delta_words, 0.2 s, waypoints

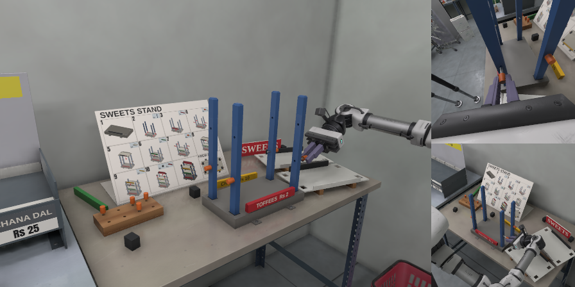R 290 329 883, -70 50 -51, -58 1 81, 13. Base. Camera 457, 0 31 95, 100 -1 0

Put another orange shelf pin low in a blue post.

R left 8 near 6 tipaway 0 close 12 B500500500
